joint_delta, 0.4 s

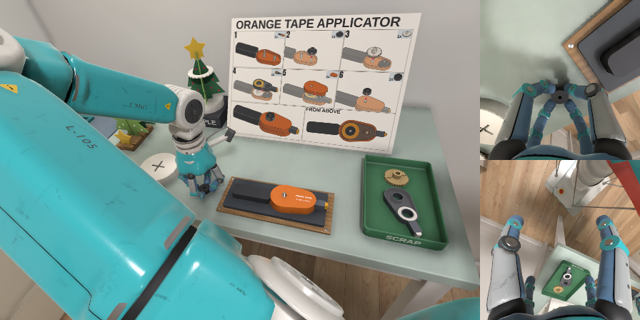R joints 108 21 -69 107 106 -90 19, 286 43 152, 0 0 -100, 0 100 0, 126, tips 0 -73 123, 72 0 123, 0 72 123, -72 0 123. L joints 30 124 -63 113 -68 51 -68, 263 592 16, 0 1 -100, 39 -92 -1, 23, tips 0 18 123, 18 0 122, 0 -19 122, -19 0 122. Torso joints 353. Camera 17 249 465, 55 49 -68, 57 -81 -12

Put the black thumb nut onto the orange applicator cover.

L500500500500500500500483t500490496i487500493m500513493r513500494
